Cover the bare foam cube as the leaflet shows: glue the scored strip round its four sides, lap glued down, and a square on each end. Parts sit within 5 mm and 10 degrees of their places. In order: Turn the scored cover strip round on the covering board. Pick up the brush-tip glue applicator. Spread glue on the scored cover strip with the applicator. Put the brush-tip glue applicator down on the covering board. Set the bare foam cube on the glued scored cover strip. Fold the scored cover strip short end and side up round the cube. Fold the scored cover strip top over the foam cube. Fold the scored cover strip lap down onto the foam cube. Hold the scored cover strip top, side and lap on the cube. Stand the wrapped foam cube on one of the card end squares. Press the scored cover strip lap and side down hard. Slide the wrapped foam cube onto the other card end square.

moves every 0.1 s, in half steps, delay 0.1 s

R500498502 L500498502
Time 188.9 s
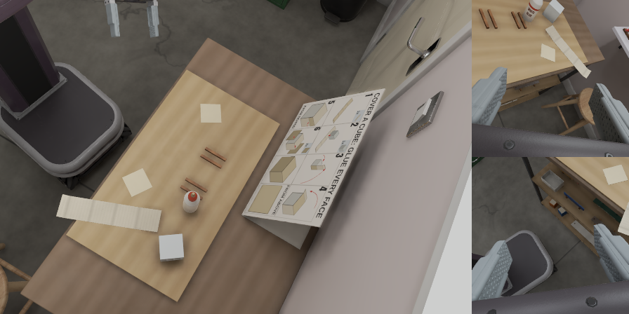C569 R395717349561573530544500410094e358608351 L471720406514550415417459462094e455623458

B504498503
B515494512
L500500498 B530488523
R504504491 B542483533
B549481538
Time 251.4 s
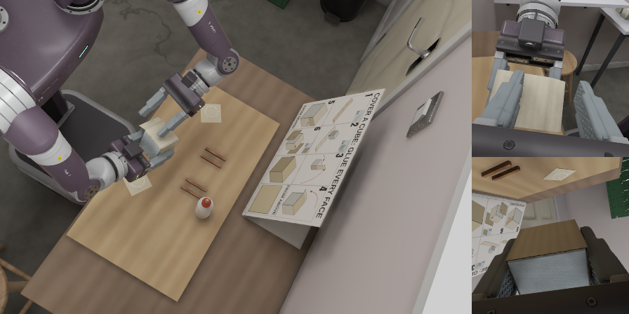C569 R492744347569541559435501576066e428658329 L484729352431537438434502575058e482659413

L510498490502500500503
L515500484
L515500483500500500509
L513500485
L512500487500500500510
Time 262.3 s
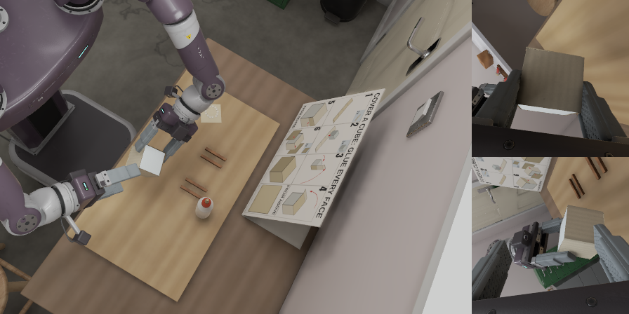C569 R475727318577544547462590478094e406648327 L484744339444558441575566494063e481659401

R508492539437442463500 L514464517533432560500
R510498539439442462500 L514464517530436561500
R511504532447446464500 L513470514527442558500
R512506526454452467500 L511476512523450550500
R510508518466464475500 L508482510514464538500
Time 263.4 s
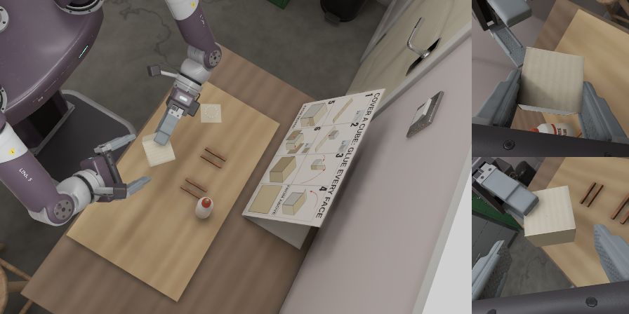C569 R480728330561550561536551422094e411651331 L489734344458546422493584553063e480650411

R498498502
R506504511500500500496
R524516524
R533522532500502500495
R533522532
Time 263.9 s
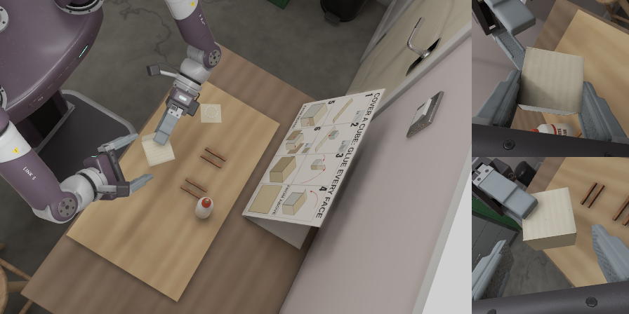C569 R482729332561550561536551422090e412652332 L489733344458546422493584553063e480650411

R529518529
R525516523
R519514521500500500496
R514510515
R508504510
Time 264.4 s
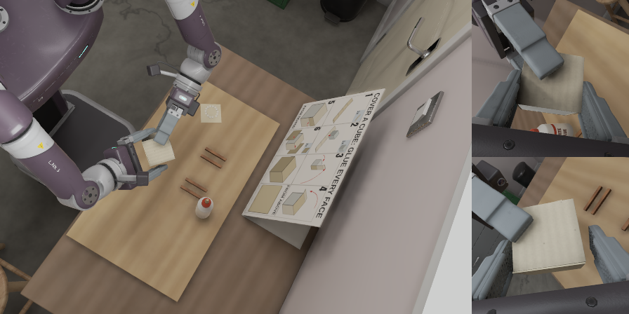C569 R490735339561550561535552422084e418655333 L489734344458546422493584553063e480650411

hold
hold
hold
R498498500500502500493
hold
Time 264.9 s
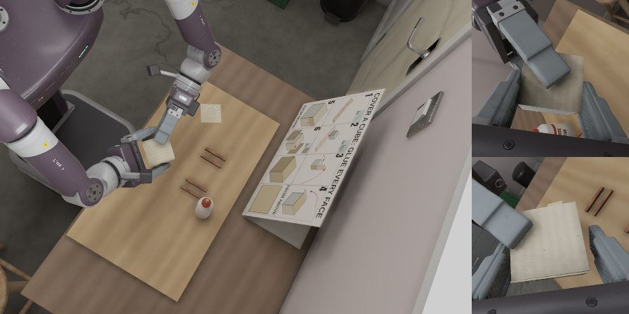C569 R491736340562550561535552422082e418656334 L489733344458546422493584553063e480650411

R500498502500500500493
hold
R498500500500500500493
hold
hold
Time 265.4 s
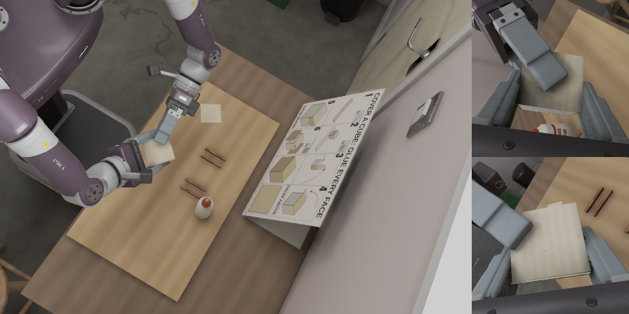C569 R491736340562550561534552422067e418656334 L489734344458546422493584553063e480650411

hold
R498498502498500500493
R498498502498500500504
hold
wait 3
L500498500500500500525
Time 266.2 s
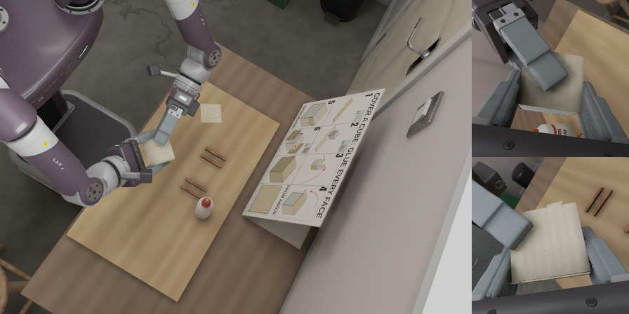C569 R491736341562551560534552422067e418656334 L489734344458546422493585553063e480650411

hold
L498498502
hold
L503494512
L512484526
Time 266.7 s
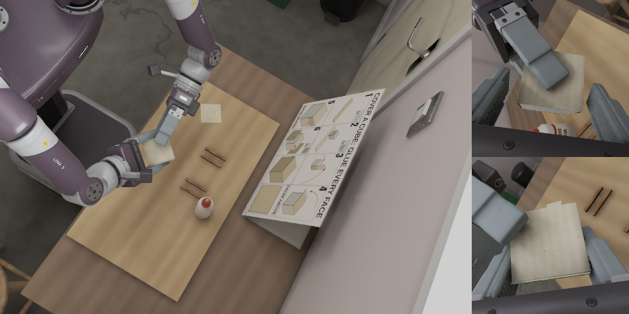C569 R491736341562551560534551421067e418656334 L489733344458546422493584553088e480650411

L519476539
L519476543
R506504509508502507500 L527470549500492500500
R517514523521504520500 L541462565500476502500
R532522542531508538500 L552470579501468504500
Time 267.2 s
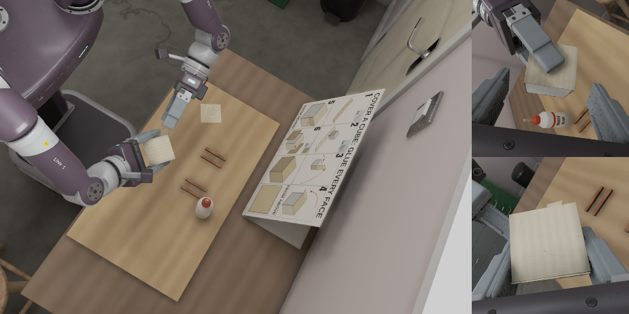C569 R492736341561551561533554422067e419656334 L494728354460546420492585553088e480646419

R546530560538512553500 L560492587503466505500
R554534570540516563500 L559512585503468505500
R559534573537518568500 L553520575501470504500
R559532573532518571500 L538518555501472504500
R556532572528520572500 L524512534503476503500
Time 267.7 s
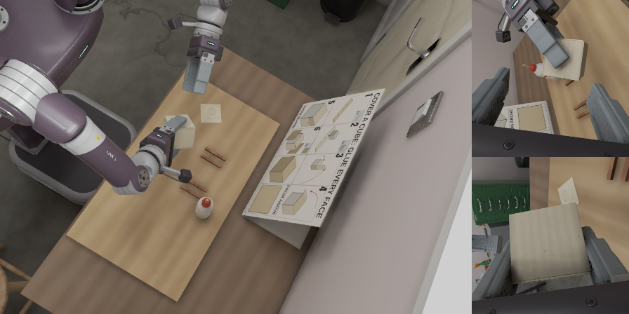C569 R505745357541554573489583445067e437664335 L509726375484545412473583548088e480643433

R554536568520524575500 L510506518502482502500
R553538564515526577500 L501502506
R550540561509530580500
R544546552501532582500
R533548540496534577500
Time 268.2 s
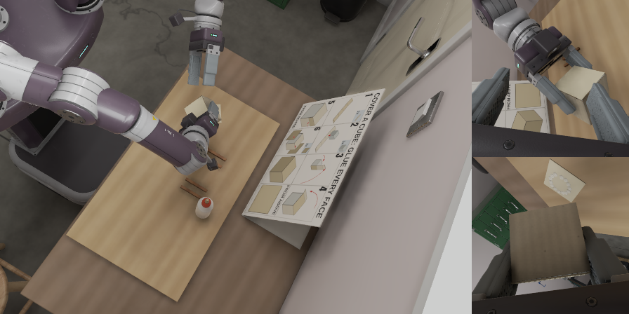C569 R520755376515562577425557468067e456680343 L513728380495546412466582545088e480643436

R520546528492534567500
R510538516489530554500
R501530506490522539500
R498518500494514522500
R498506498498506509500
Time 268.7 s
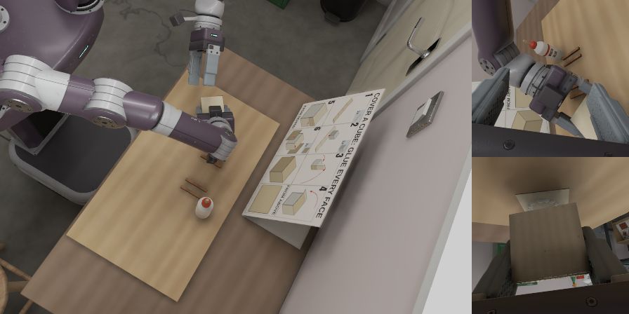C569 R525767383496571571400504491067e464699349 L513728380494546412466582545088e480642436

hold
hold
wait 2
L495498497
R495498497
hold
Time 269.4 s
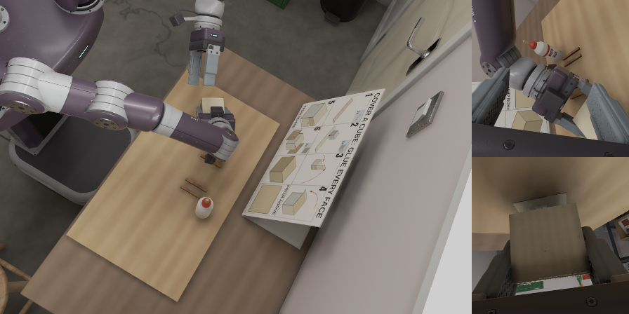C569 R525768383495571570400500494067e464701349 L513728380494546412466582545088e480642436

L498498498
hold
hold
R498500509502498500500
R500504518
R501510522502498500500
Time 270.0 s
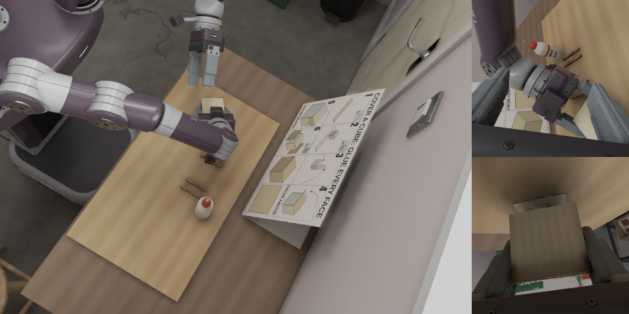C569 R525768383495571570400500493067e464701349 L513728380494546412466582545088e480642436

R500514520
R501514516
R501514512
R497514507
R498512502
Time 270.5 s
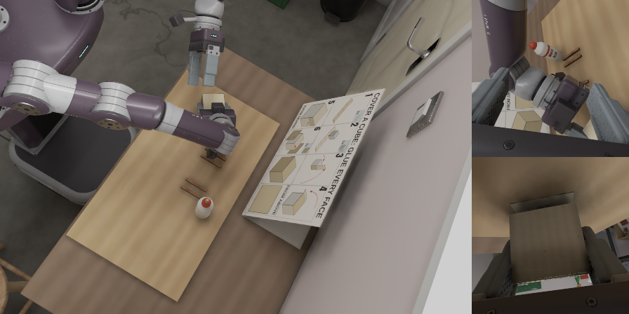C569 R526772388494570571400500492067e465707352 L513728380494546412466582545088e480642436

R498508500
R498506498
R496506499
R496506499
hold
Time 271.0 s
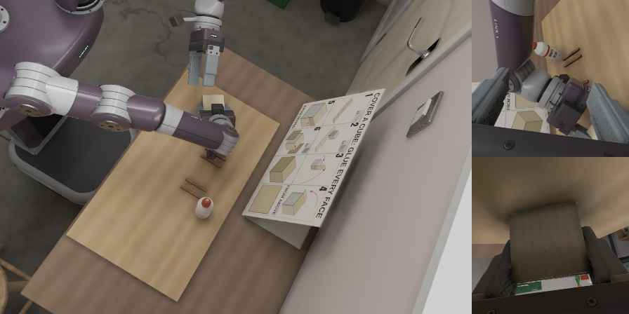C569 R526775389495570571400500492067e465710352 L513728380494546412466582545088e480642436

hold
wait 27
R496504501
R496500501
R496498501
R496496501
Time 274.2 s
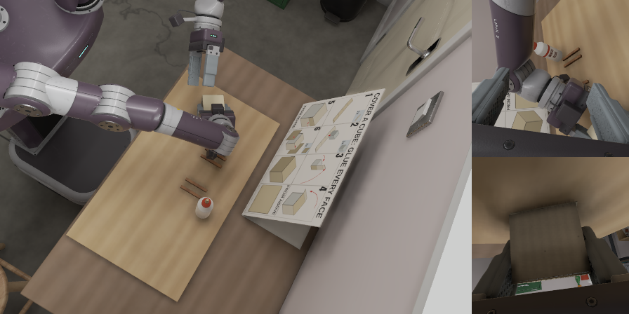C569 R526775389495570571400500492067e465710352 L513728380494546412466582545088e480643436

R496492499
R496490499
R496484499
R496482499
R496486499
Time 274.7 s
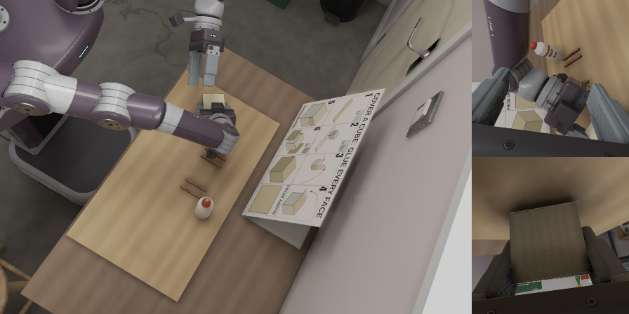C569 R526772389495570571400500492067e465708352 L513728380494546412466582545088e480642436

hold
hold
hold
R498508500 L509498525500492500500
R498516500 L526500556500484500500
R496514501 L543500585500478500500
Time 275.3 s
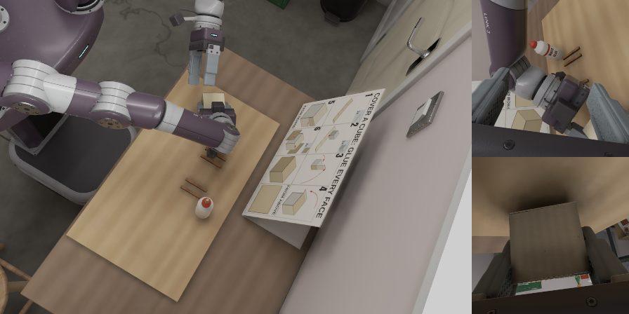C569 R526772388494570571400500492067e465707352 L514728382496546411465582544088e480642437

R498508500500500500523 L551498602500474500500
L550498598500474500500
R497498497 L543500585500474500500
R496482480 L531500559502474500500
R497466466 L520498537502478500500
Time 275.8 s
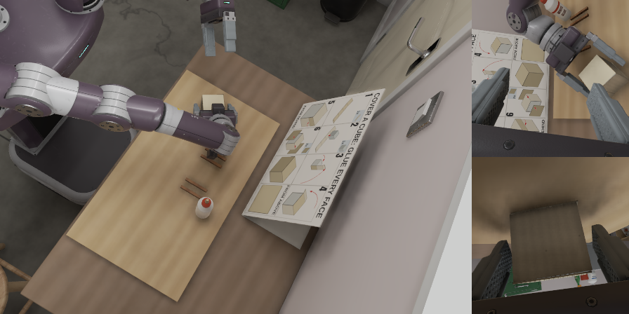C569 R526775389494570571400500492090e465711352 L526728406516545412455582535088e480643451

R497456460 L507498515500488500500
R499452459 L501498504500496500500
R500428463
R499406467
R497400476
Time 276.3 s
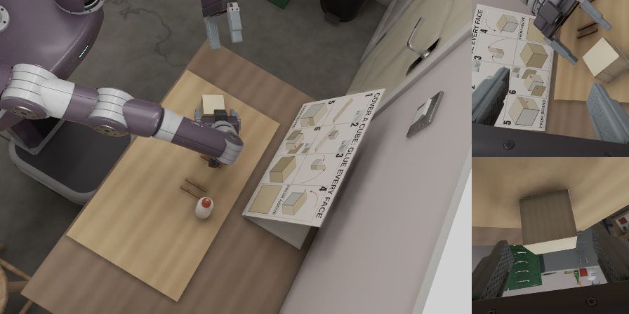C569 R527762379494570571400500492090e465703347 L529729411525546415452582530088e479643453

R495412485
R496430491
R497452495
R496476499
R496492501
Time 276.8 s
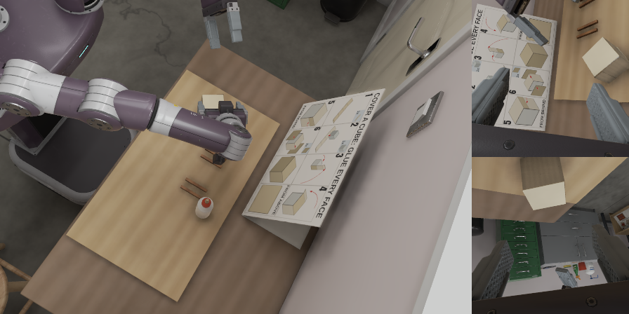C569 R527741374494570571400500492090e463691345 L529729411525546415452582530088e479643453

hold
R496498499
hold
hold
hold
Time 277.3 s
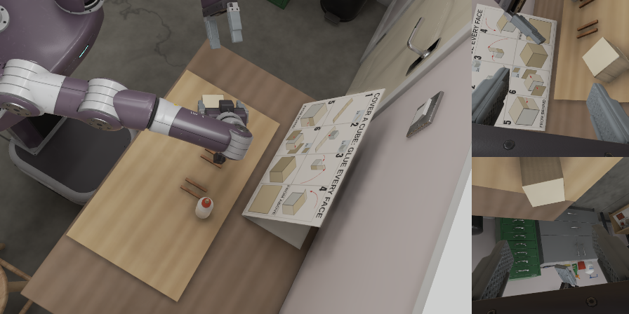C569 R527741374494570571400500492090e463691345 L529729411525546415452582530088e479643453

hold
R494500499
hold
hold
hold
hold
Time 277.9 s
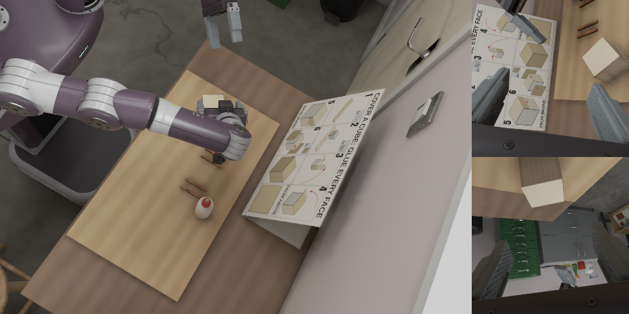C569 R527741374494570571400500492090e463690345 L529729411525546415452582530088e479643453

hold
hold
hold
hold
hold
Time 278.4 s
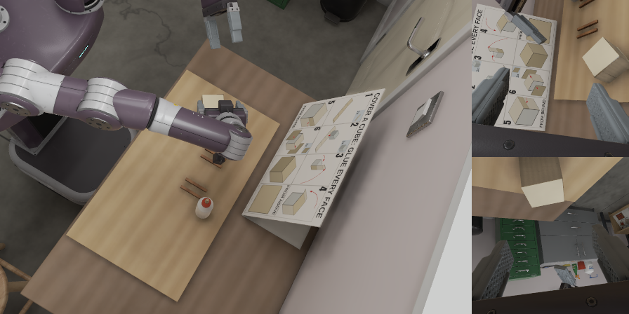C569 R527741374494570571400500492090e463690345 L529729411525546415452582530088e479643453

done
